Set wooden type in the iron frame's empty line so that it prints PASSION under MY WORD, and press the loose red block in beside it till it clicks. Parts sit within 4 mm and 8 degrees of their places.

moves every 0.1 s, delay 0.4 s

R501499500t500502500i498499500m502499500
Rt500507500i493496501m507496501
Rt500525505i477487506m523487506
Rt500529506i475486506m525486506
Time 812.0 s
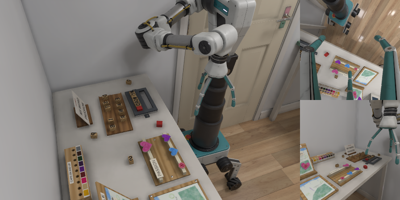C540 R566668449500600500530500405175t500404700i583548700m417548700e503621506

Rt500529504i475485504m525485504
Rt500526501i478487502m525485502
Rt500520499i483490500m525485500
Rt500516498i487492498m525486498
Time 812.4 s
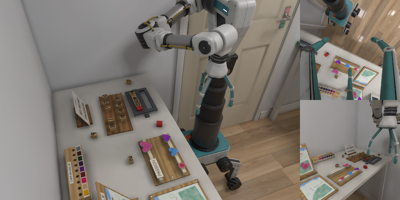C540 R566668449501600500530500405143t500422703i568539704m432539704e503621506

Rt500513497i491495497m525486496
Rt500511496i492496497m519489495
Rt500509496i492496496m513492495
Ri492496496
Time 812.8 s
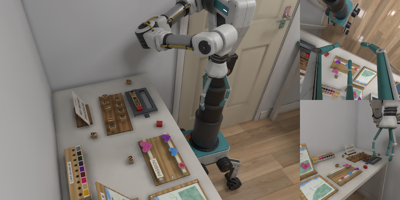C540 R566668449501600500530500405074t500455705i540523706m465520706e503621506

hold
Rm501500500
hold
hold
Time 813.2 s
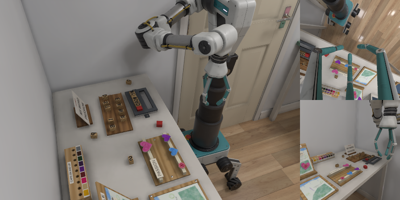C540 R566668449501600500530500405038t500470700i528517701m489506700e503621506

hold
hold
R502499500
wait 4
B500503500
B500509500
B500519500
B501529500
B501539500
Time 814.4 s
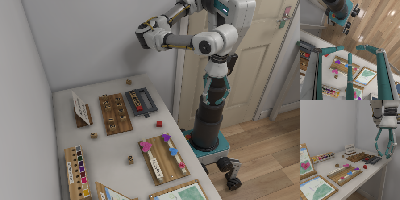C540 R566668449501600500530500405033t500471699i525515699m490506700e503621506

B501548500
B501555500
B502560500
B502564500
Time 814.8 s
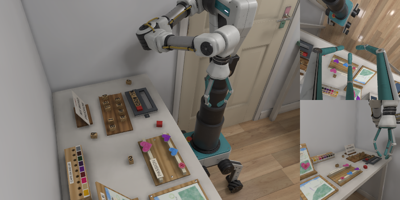C540 R567667444501600500530499405033t500471699i525515699m490506700e505621499

B501568500
R501499501 B501570500
B501571500
B502571500
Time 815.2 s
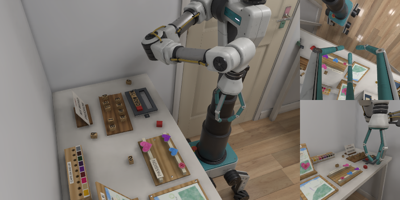C540 R574668421500600500530500405033t500471699i525515699m490506700e512621477

B502570501
B502567501
B501562500
B501556500
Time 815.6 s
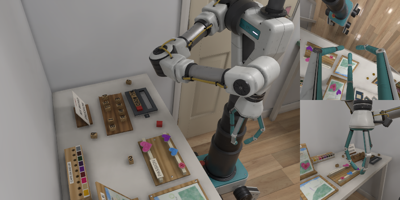C540 R582668393500600500530500405033t500471699i525515699m490506700e519621449

B501549500
B501541500
B501533500
B501523500
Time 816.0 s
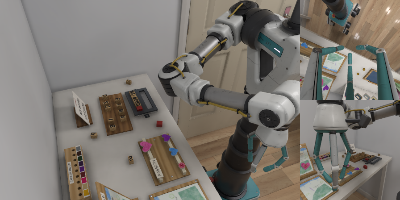C540 R590668366500600500530500405033t500471699i525515699m490506700e527621423

B500513500
hold
hold
hold
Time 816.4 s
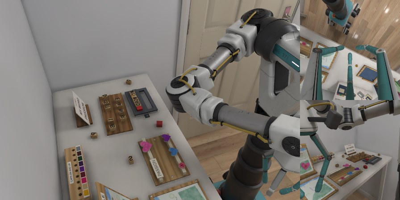C540 R595668348500600501530500405033t500471699i525515699m490506700e531621406

hold
hold
hold
hold
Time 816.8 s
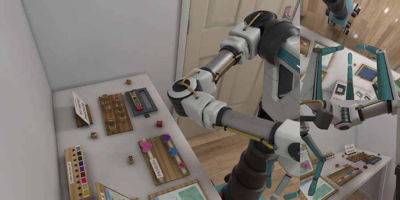C540 R596668346500600500530500405033t500471699i525515699m490506700e532621403

hold
hold
R495499504500506500500e492493506
R487499508500515500500e483484513
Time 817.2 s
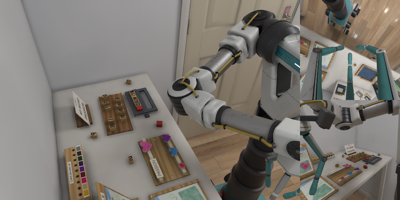C540 R596668346501600500530500405033t500471699i525515699m490506700e533621402

R471500518500530500500e468468528
R456499527500545500500e457453543
R444499534500557500500e453454557
R438498538500563500500
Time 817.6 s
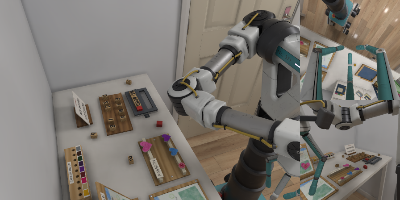C540 R596668346501600500529500404033t500471699i525515699m490506700e532621403

R436498539500566500500
R436499539500567500500
R436499539500568500500
R436499539501568500500
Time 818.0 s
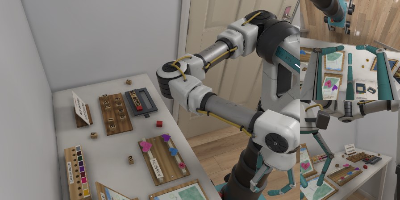C540 R584668352500600500489500401033t500471699i525515699m491506700e521609413

R436499539501568500500
R436500539501567500500
R436500538501567501500
R436499538501567501500
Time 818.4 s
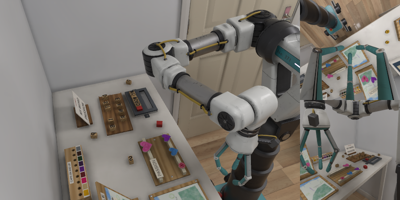C540 R564668365500600499427500432033t500471699i525515699m491506700e511607435

R436499538501568501500
R435499538500568501500
R435502538500568501500
R435506538500567501500
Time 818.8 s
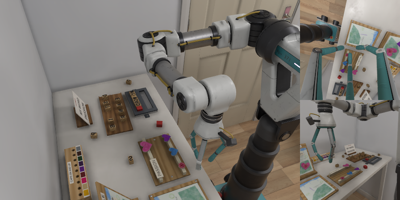C540 R543668377501600500400501498033t500471699i525515699m491506700e507607457

R436514538501567501500
R436520538501567501500
R436526538501567501500
R436529538500567501500
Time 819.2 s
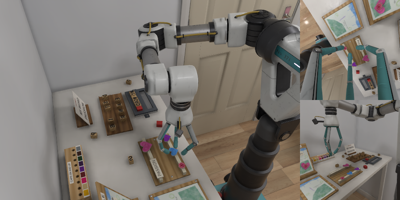C540 R523668389501600500424501565033t500471699i525515699m491506700e507608475

R436530539500567501500
R436531539500567501500
R436531539500568501500
R436531539501568501500
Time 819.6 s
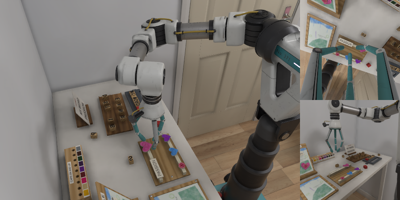C540 R502673401501600500487500599033t500471699i525515699m491506700e510610488

R435530539501567501500
R436530538501567501500
R436530538500567502500
R438530537500566502500
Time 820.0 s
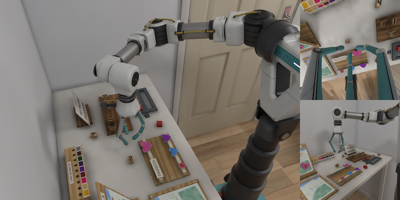C540 R482683413501600500556500583033t500471699i525515699m491506700e513614496

R442528535500562502500
R449524532501555501500
R461518524501542501500
R474512516501529501500
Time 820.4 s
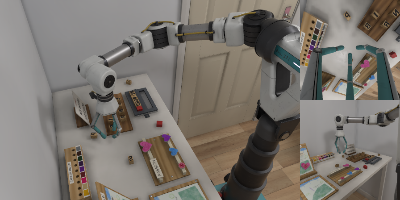C540 R461693425501600500597499525033t500471699i525515699m491506700e514618497

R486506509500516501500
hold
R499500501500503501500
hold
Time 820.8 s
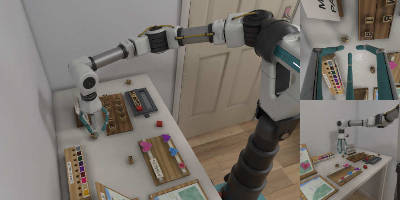C540 R444701436501600500593499464033t500471699i525515699m491506700e513620492

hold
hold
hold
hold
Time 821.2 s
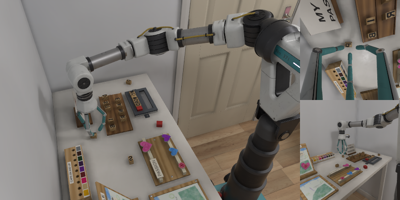C540 R440703438500600500587499451033t500471699i525515699m491506700e513620490

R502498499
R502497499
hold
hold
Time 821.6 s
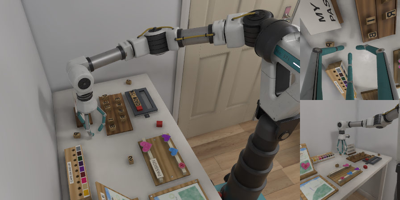C540 R440703438500600500587500451033t500471699i525515699m491506700e513621490

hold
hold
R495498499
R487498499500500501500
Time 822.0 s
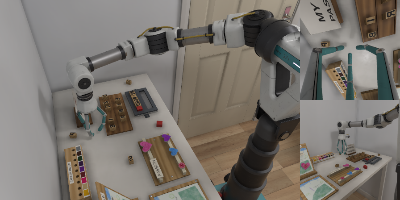C540 R440703438500600500587500451033t500471699i525515699m491506700e513620490

R470498498500501503500
R456498498501502504500
R449498498501502505500
R451498498501502505500
R461498499
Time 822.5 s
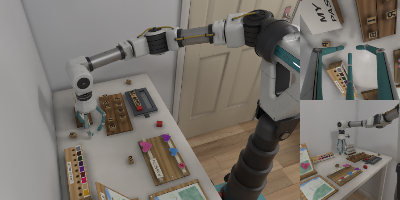C540 R439703438500600500587500451033t500471699i525515699m491506700e512620489

R475498500
R488498500
R497498500501500502500
hold
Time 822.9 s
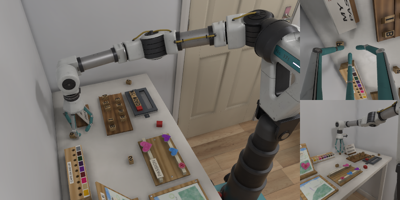C540 R424703438496600500586503449033t500471699i525515699m491506700e508617473

hold
hold
R504498500
hold
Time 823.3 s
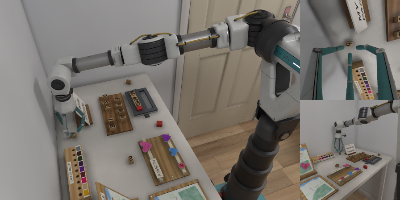C540 R416703437494600500586505449033t500471699i525515699m491506700e507612456

hold
R504499502
R503500504499501501500
R503503505
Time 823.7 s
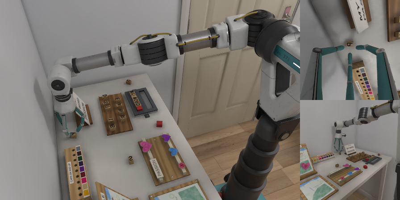C540 R416703438493600501586506449033t500471699i525515699m491506700e507612457

R503506506
R503507505
R504506502e501495491
R506506499e499496497
R510509493500498500500e499503507
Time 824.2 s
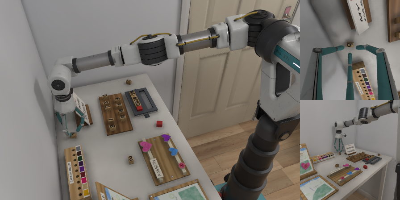C540 R416704438493600500585506448033t500471699i525515699m491506700e507612457

R510509493e501512512
R507506499500500500500e504517517
R503501506501502501500e502516516
R502499508e502511511
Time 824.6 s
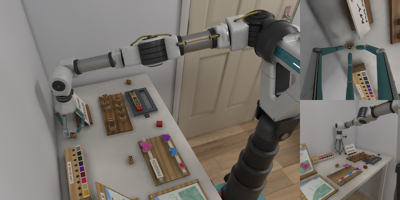C540 R415706439493600500585506448033t500471699i525515699m491506700e507612455

Re501506506
hold
hold
R504497500500500500500
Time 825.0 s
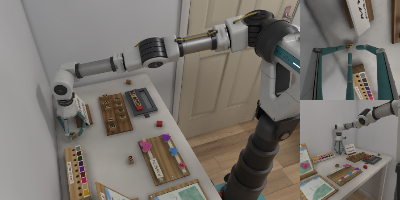C540 R416709438493600499586506449033t500471699i525515699m491506700e508616459

Re500496500
hold
hold
hold
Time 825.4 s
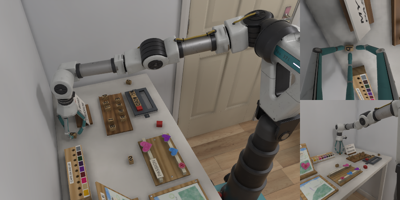C540 R416710440493600500585506448033t500471699i525515699m491506700e508618460

hold
hold
hold
hold
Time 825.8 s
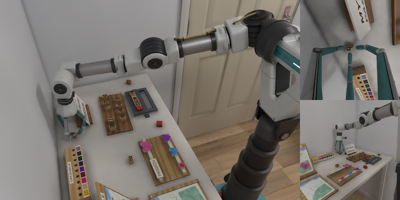C540 R416709440493600500585506448033t500471699i525515699m491506700e508617460

Rt500509500i492495500
hold
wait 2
Rt500501500
Rt500502501i499499500
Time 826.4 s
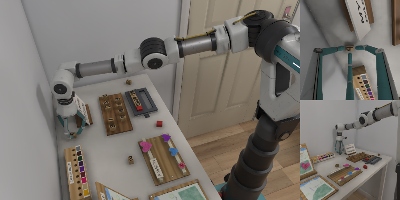C540 R416709440493600500585506448027t500476699i521512699m491506700e508617460

Ri498498500
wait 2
Rt500501499i498498500
Rt500501498i498497499
Rt500501497
R505498500t500500498i500498499
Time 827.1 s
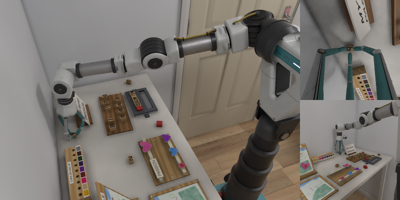C540 R416709440493600500585506448021t500480700i517510700m491506700e508617460

Rt500500499i501499499
hold
hold
Rt500492500i512508500
Rt500488500i515510500
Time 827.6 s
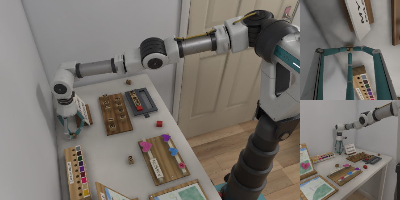C540 R416709440493600500585506448020t500480698i516509699m491506700e508617460

Rt500493501i510507501
Rt500499501i500500501
Rt500502501i496497500
Ri496498500
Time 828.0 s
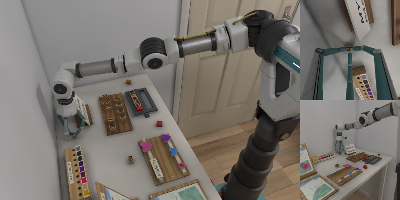C540 R416709440493600500585506448024t500478698i520510699m491506700e508617460

Rt500500501
hold
hold
hold
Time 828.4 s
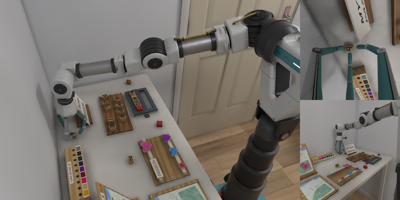C540 R416709440493600500585506448035t500471699i527515699m491506700e508617460

hold
R505497500
Re501509504
R505496500e502520507
Re502529510
R504497500e502531510
R504498500e500529508
R504498500e499524506
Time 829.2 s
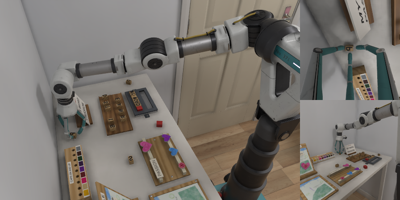C540 R416709440493600500585506448033t500471700i526515699m491506700e508618460

R503499500e498516504
R503498499e498507502
hold
hold
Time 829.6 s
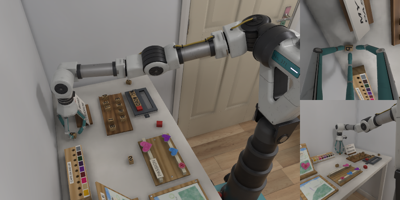C540 R416709440493600500585506448033t500471700i526515699m491506700e509629463

hold
hold
hold
hold
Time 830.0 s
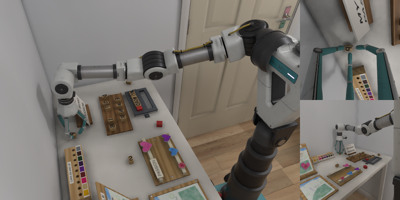C540 R416709440493600500585506448033t500471700i526515699m491506700e509634465

Re497489501
hold
Re495482504
hold
Re495482502
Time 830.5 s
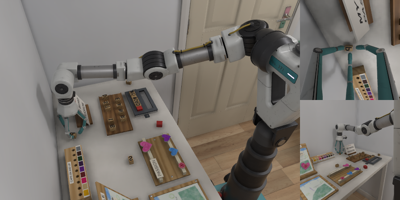C540 R416709440493600500585506448033t500471700i526515699m491506700e509634465

hold
Re496483500
hold
Re496485498
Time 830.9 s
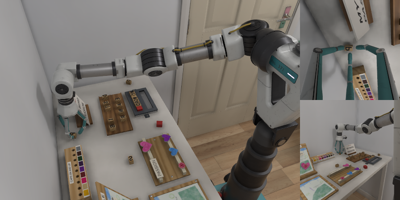C540 R416709440493600500585506448033t500471700i526515699m491506700e508631466

hold
Re497487496
hold
Re498489494
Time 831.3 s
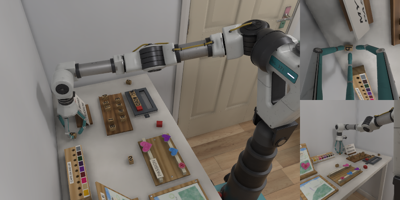C540 R416709440493600500585506448033t500471700i526515699m491506700e507627467

hold
hold
hold
hold
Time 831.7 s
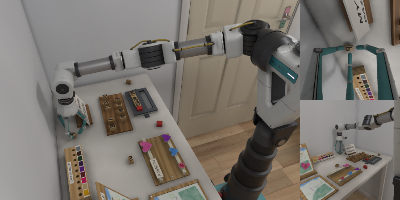C540 R416709440493600500585506448033t500471700i526515699m491506700e507624468

hold
hold
R501499499500501500500
R499500499
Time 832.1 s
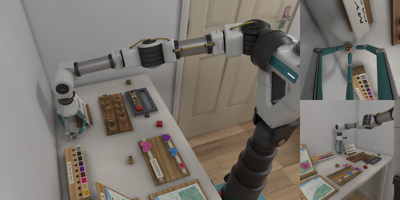C540 R416709440493600500585506448033t500471700i526515699m491506700e506622468

R499502498500502500500
R500503498
R502503499
R503502500
hold
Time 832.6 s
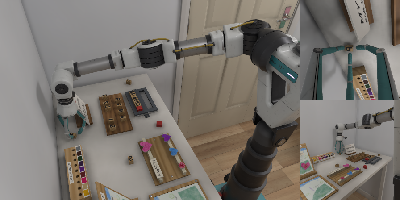C540 R416710440493600500585506447033t500471700i526515699m491506700e506622466

hold
hold
hold
hold
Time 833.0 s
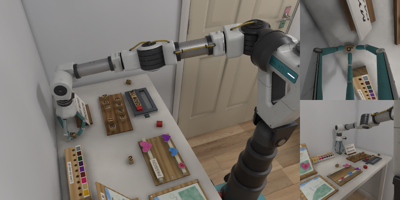C540 R415711439493600500584506446033t500471700i526515699m491506700e506622462

Rt500509500i492495500
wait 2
Rt500503500i496498500
Rt500504499i494496499
Rt500505499i493495499
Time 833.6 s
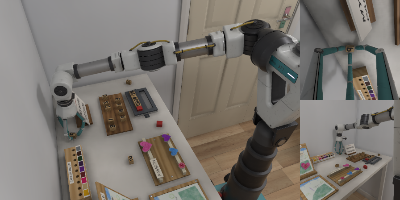C540 R415711439493600500584506446026t500477700i521512699m491506700e506622462

Rt500506498i492493498
Ri492491498
Rt500507497i492489497
hold
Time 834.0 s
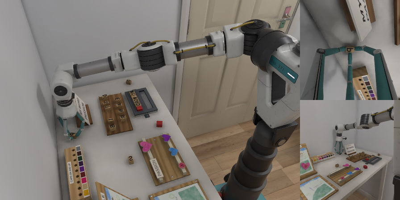C540 R415711439493600500584506446023t500479700i518512700m491506700e506622462

hold
hold
hold
hold
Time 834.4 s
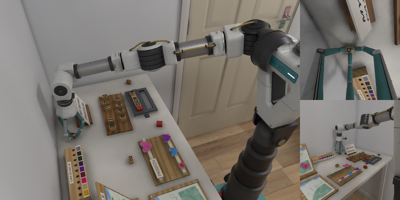C540 R415711439493600500584506446022t500480699i517512700m491506700e506622462

R503490499
R504480499
R510471497
R519467494500498501500e500491544
R533473494500497501500
R545481494499495501500
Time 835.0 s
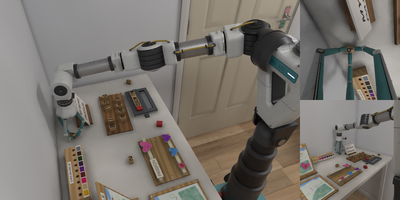C540 R415710439493600500584506446022t500480699i517511700m491506700e506622462

R557489499499495501500
R566494509499494501500
R571496521499493502500
R573498535499492502500
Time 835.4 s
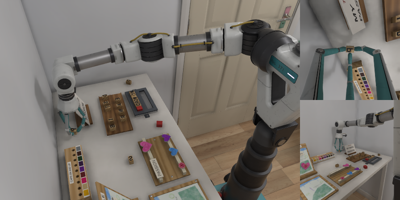C540 R420701438491600500585508447022t500480699i517511700m491506700e506619475

R570498545499492502500
R565499553499491502500
R560498558499491502500
R556499562499491502500
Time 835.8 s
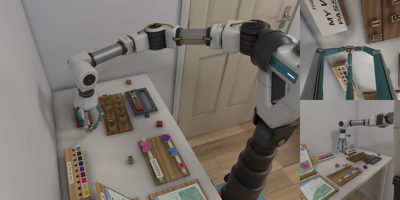C540 R439700441489599499588509453022t500480699i517511700m491506700e512619498

R553498565499492502500
R550498567499492502500
R548498569500492502500
R546498570500492502500
